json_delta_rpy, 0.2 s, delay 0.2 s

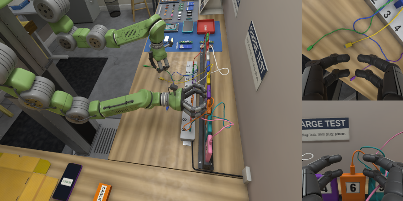R 777 -94 194, 100 -1 8, -1 -100 0, 42, tips 18 -30 131, 18 29 131, -18 30 131, -18 -31 131. L 542 175 108, -3 1 -100, 65 -76 -3, 14, tips 18 17 129, 18 -13 127, -18 -13 128, -18 13 128. Base. Camera 706 -532 756, -21 59 -78, 98 17 -14

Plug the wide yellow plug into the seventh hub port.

{"right": {"position": {"x": -18.5, "y": 0.2, "z": -0.7}, "rotation": {"roll": 0.3, "pitch": 7.9, "yaw": 0.3}, "grip": 0.50}, "left": {"position": {"x": 4.0, "y": 4.5, "z": -12.6}, "rotation": {"roll": -0.5, "pitch": 0.7, "yaw": -14.9}, "grip": 0.19}}
